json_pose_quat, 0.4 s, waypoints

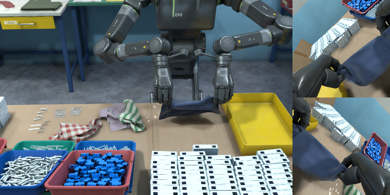R 491 -125 118, 0 1 -100, 100 8 0, 1, tips 16 43 122, 20 59 126, 4 58 125, -12 53 122, -28 54 110. L 501 78 120, -1 0 -100, -99 13 1, 0, tips 16 -44 121, 21 -60 124, 4 -58 124, -13 -55 122, -28 -57 109. Base. Camera 1562 -225 808, -85 1 -53, 2 100 -1
{"right": {"position": [0.491, -0.125, 0.118], "rotation": [0.005, -0.677, -0.735, -0.006], "gripper": 0.001, "thumb": [0.016, 0.043, 0.122], "index": [0.020, 0.059, 0.126], "middle": [0.004, 0.058, 0.125], "ring": [-0.012, 0.053, 0.122], "little": [-0.028, 0.054, 0.110]}, "left": {"position": [0.501, 0.078, 0.120], "rotation": [0.002, 0.659, -0.753, -0.002], "gripper": 0.000, "thumb": [0.016, -0.044, 0.121], "index": [0.021, -0.060, 0.124], "middle": [0.004, -0.058, 0.124], "ring": [-0.013, -0.055, 0.122], "little": [-0.028, -0.057, 0.109]}, "base": [0.000, 0.000, 0.000]}

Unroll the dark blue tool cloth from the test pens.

{"right": {"position": [0.515, -0.131, 0.073], "rotation": [0.000, -0.672, -0.741, -0.002], "gripper": 0.000, "thumb": [0.017, 0.056, 0.117], "index": [0.020, 0.047, 0.122], "middle": [0.004, 0.053, 0.123], "ring": [-0.012, 0.054, 0.122]}, "left": {"position": [0.515, 0.073, 0.076], "rotation": [-0.002, 0.668, -0.744, 0.000], "thumb": [0.017, -0.053, 0.117], "index": [0.020, -0.051, 0.121], "middle": [0.004, -0.055, 0.123]}}
